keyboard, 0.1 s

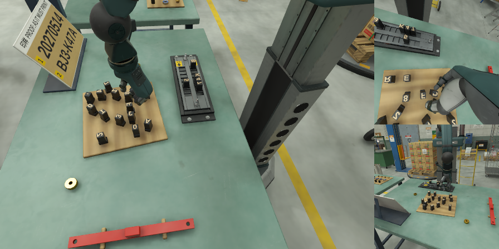R -148 444 434, -48 82 31, 74 57 -36, 19, tips 15 23 125, 15 71 126, 6 44 74. Base. Camera 555, 3 80 60, 100 -4 0

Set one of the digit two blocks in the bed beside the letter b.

> a13 f1 s16 q7 l2 x1
